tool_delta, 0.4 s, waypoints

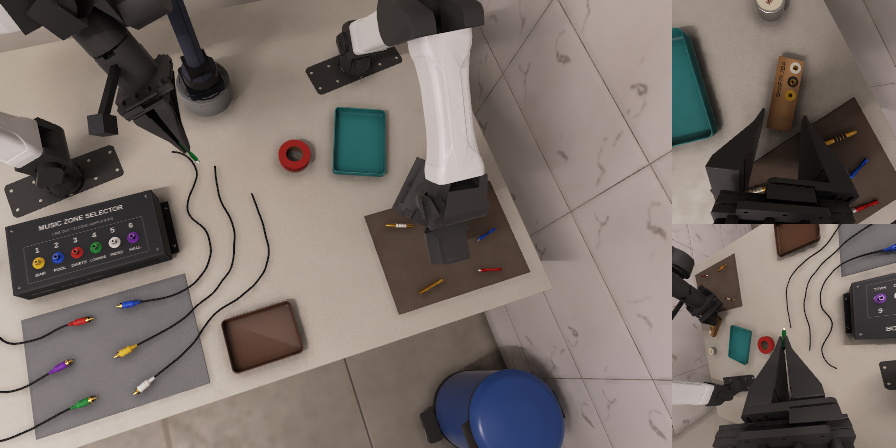R -175 602 307, 46 83 -33, -87 35 -35, 4. L 244 777 358, 17 89 43, 90 3 -43, 49. Camera 811, 7 95 31, 100 -7 0

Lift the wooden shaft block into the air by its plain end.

R500500500500500500496 L492499515498498500500
